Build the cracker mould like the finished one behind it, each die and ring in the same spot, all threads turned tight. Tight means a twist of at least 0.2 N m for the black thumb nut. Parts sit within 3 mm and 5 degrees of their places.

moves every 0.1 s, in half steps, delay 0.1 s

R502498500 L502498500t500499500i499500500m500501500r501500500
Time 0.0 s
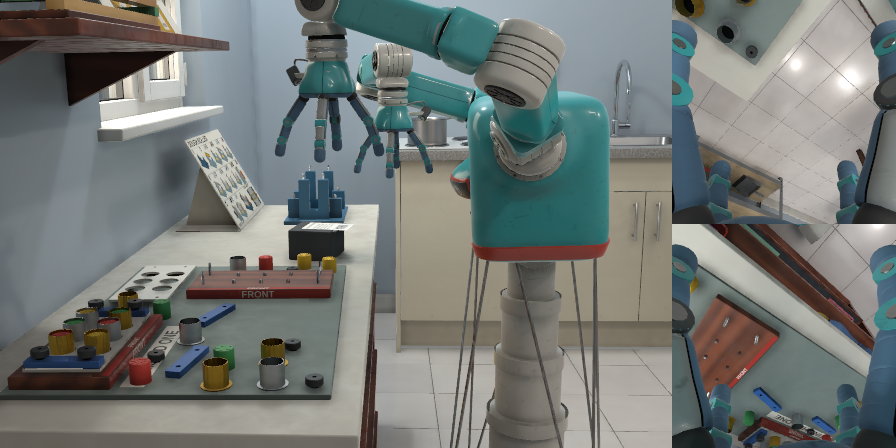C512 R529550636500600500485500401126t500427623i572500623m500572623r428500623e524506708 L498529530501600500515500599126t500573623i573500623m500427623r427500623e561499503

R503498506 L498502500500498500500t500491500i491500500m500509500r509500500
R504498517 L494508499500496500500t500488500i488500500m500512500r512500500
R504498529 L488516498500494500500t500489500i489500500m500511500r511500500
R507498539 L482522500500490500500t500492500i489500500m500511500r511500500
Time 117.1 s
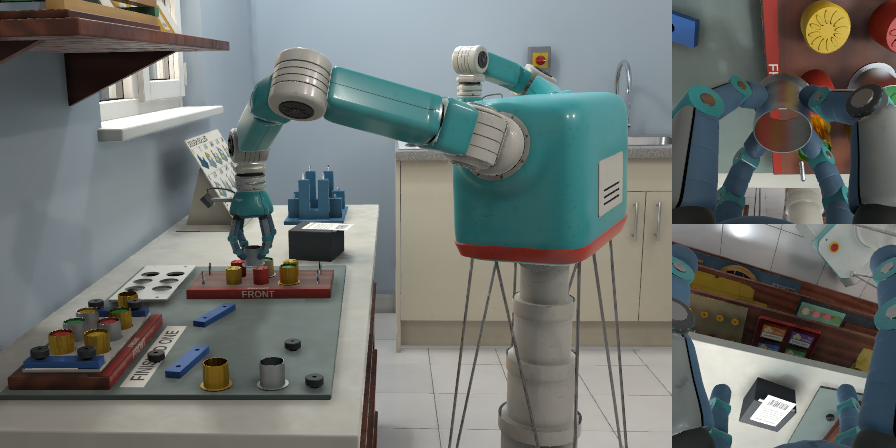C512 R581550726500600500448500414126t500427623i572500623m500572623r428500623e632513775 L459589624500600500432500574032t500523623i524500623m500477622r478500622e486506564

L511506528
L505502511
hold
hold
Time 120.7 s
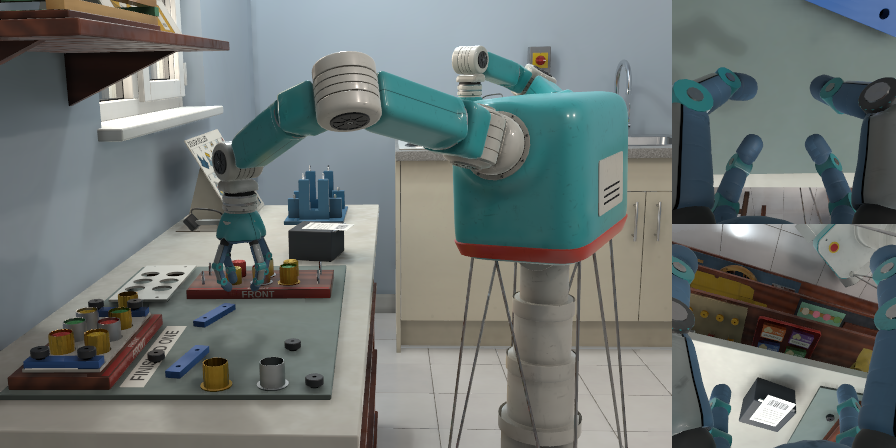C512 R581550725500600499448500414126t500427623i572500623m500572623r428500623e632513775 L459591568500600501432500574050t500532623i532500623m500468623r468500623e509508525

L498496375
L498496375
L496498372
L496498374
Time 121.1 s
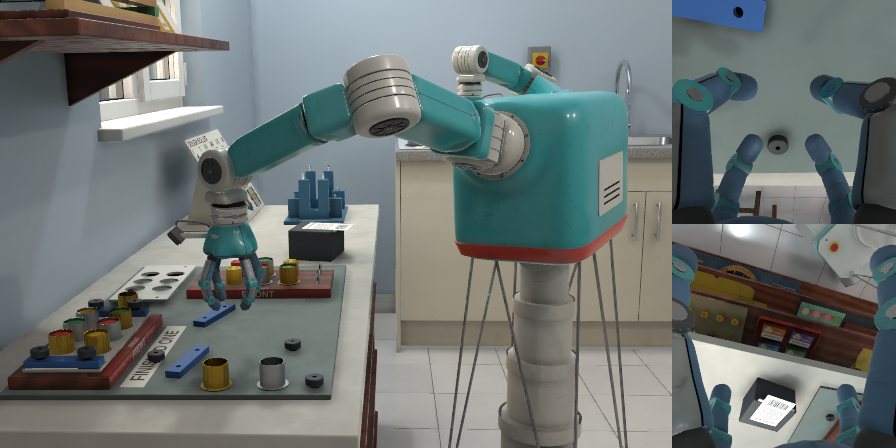C512 R581550725500600499448500414126t500427623i572500623m500572623r428500623e632513775 L458591537501600501432500574050t500532623i532500623m500468623r468500623e520509516

L498498377e529508481
L498500387e520510486
L498502403
L500508425
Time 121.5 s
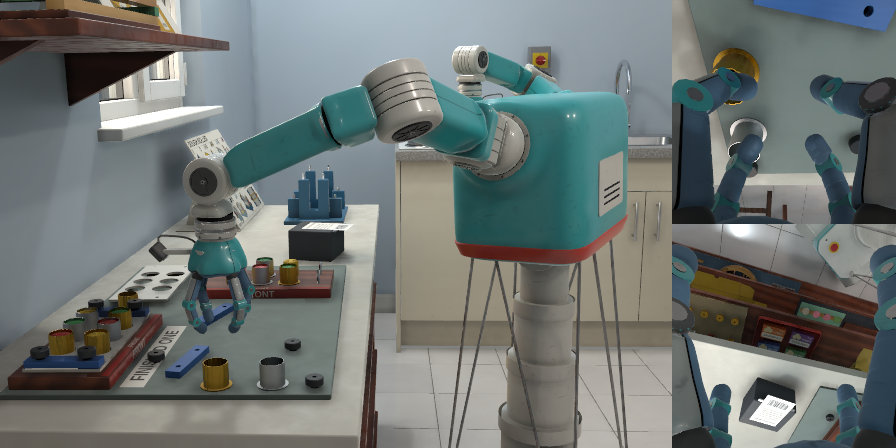C512 R581550725500600500448500414126t500427623i572500623m500572623r428500623e632513775 L457591516501600501432500574050t500532623i532500623m500468623r468500623e524511513

L500514452
L499512474
L500506488
L500500498
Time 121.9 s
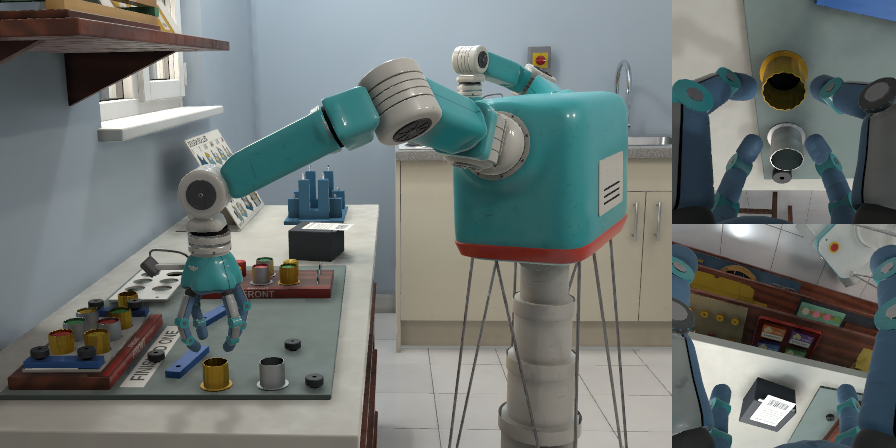C512 R581550725500600500448500414126t500427623i572500623m500572623r428500623e632513775 L457594509501600500432500574050t500532623i532500623m500468623r468500623e523511514

hold
hold
hold
L500516500
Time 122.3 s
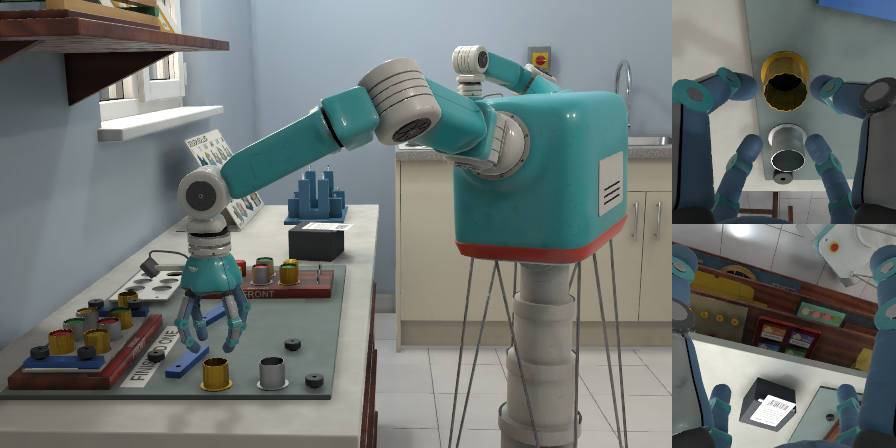C512 R581550725500600500448500414126t500427623i572500623m500572623r428500623e632513775 L457594509500600500432500574050t500532623i532500623m500468623r468500623e523511514

L498534502
L500542502
L500538502
L502530500
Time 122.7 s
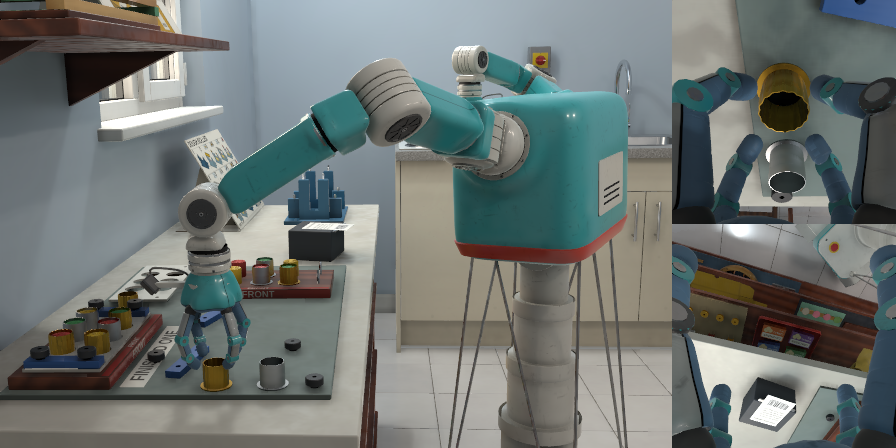C512 R581550725500600499448500414126t500427623i572500623m500572623r428500623e632513775 L457602510501600500432500574050t500532623i532500623m500468623r468500623e518511516

L502520500
L500510500
hold
hold
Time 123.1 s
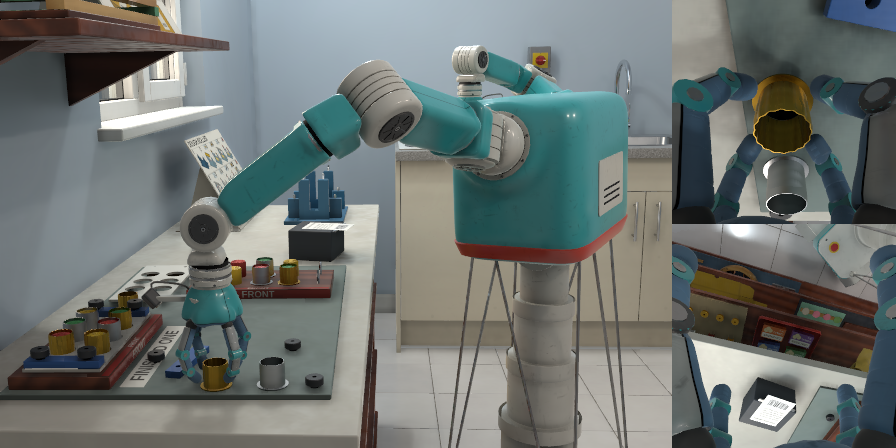C512 R581550725500600500448500414126t500427623i572500623m500572623r428500623e632513775 L457605510501600500432500574050t500532623i532500623m500468623r468500623e516512517

L502496498
Lt500497500i496500500m500503500r503500500
Lt500493500i493500500m500507500r507500500
Lt500496499i494500498m500505499r505500499
Lt500498500i498500500m500501500r501500500
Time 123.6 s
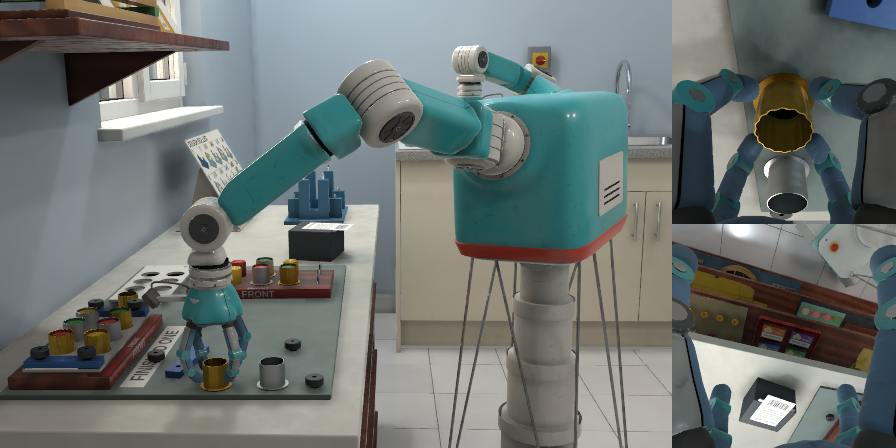C512 R581550725500600500448500414126t500427623i572500623m500572623r428500623e632513775 L457605510500600500432500574042t500527623i528500623m500472623r472500623e516512517

Lt500496501i496500501m500503501r503500501
Lt500497501i498500501
Lt500496500i496500500
Lt500498499i496500499m500503499r503500499
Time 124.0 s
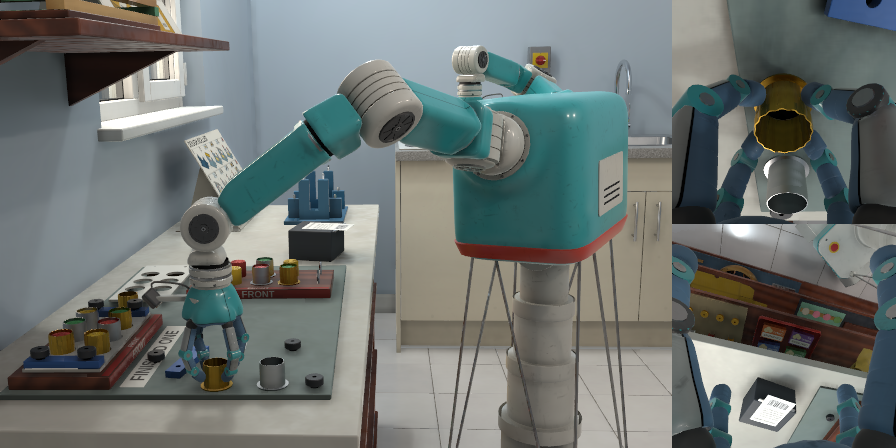C512 R581550725500600500448500414126t500427623i572500623m500572623r428500623e632513775 L457605510500600500432500574036t500524623i525500623m500475624r475500623e516512517

Lt500494498i491500497m500508497r507500497
Lr508500497
Lt500493497i490500496m500509496r509500496
L500494500t500492497i488500495m500511496r511500496
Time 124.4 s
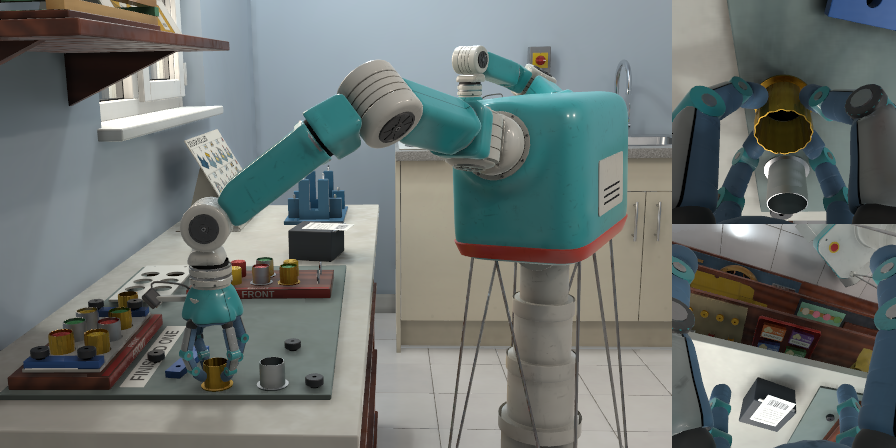C512 R581550725500600500448500414126t500427623i572500623m500572623r428500623e632513775 L457605510500600500432500574033t500523623i523500623m500476623r477500623e516512517

L500488500t500492496i487500494m500512495r511500495
L500472500
L501454504i488500495
L499430526r511500496
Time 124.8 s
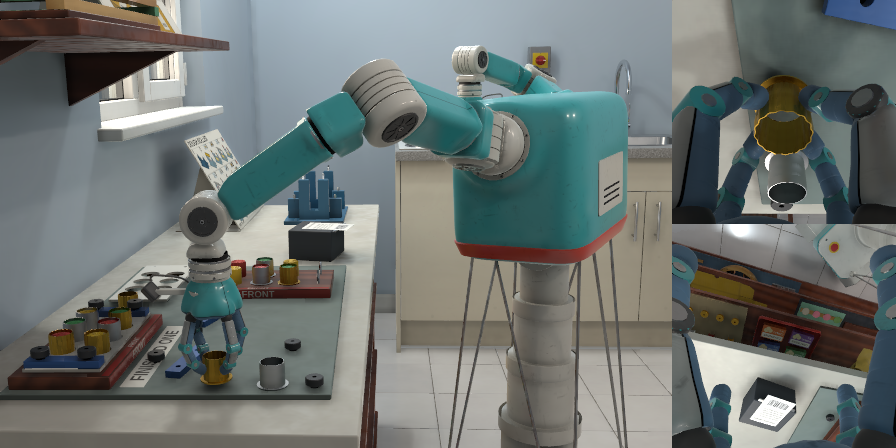C512 R581550725500600500448500414126t500427623i572500623m500572623r428500623e632513775 L457598511501600500432500574032t500522622i523500622m500477622r477500622e519511516

L497420554
L493442590t500491496i486500494m500513494r513500495
L489474616t500489496i484500493m500515494r515500494
L488492627t500488495i482500492m500517493r517500493
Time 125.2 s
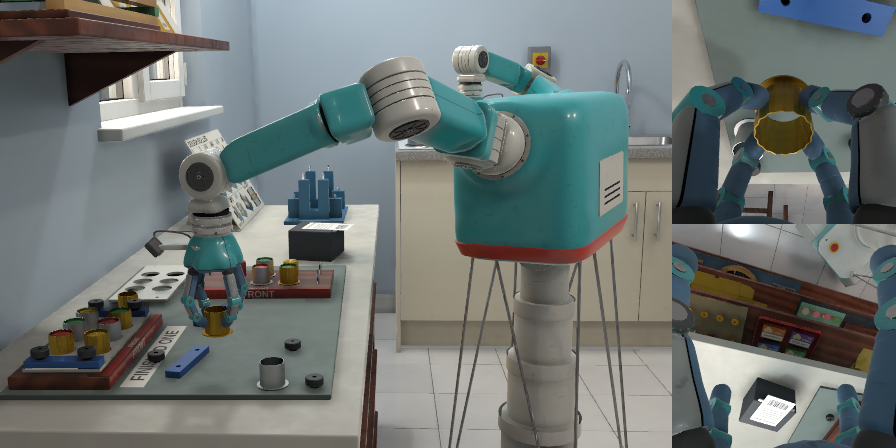C512 R581550725500600500448500414126t500427623i572500623m500572623r428500623e632513775 L455589528500600500432500574032t500522622i523500622m500477622r477500622e521510515

L489496630
L489498630t500490496i485500493m500514494r513500494
L489498630t500492497i488500495m500511496r510500496
L489498630
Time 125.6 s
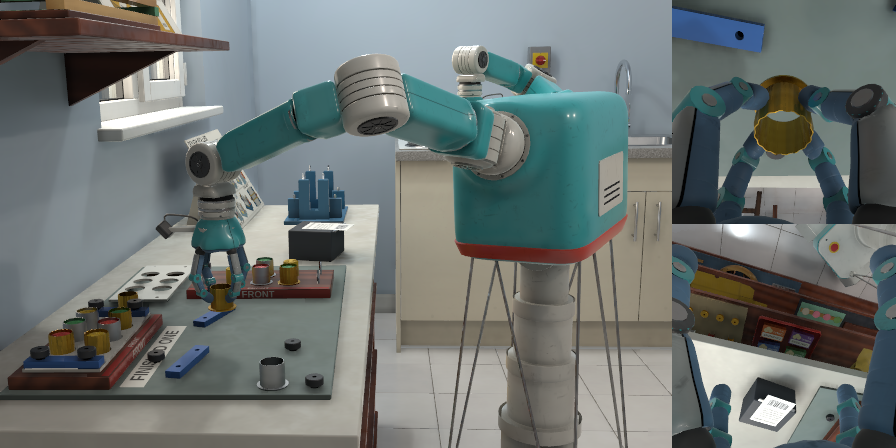C512 R581550725500600500448500414126t500427623i572500623m500572623r428500623e632513775 L453589556501600500432500574032t500522622i523500622m500477622r477500622e511509523

L489496630
L490496628r511500496
L489496630
L490498628
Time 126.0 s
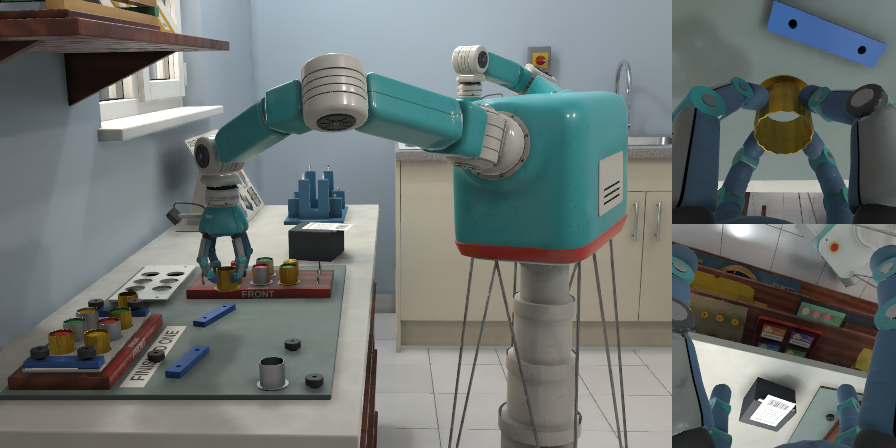C512 R581550725500600500448500414126t500427623i572500623m500572623r428500623e632513775 L450589584501600500432500574032t500522622i523500622m500477622r477500622e498508537

L489498630
L490496628
L490496626
L491498614
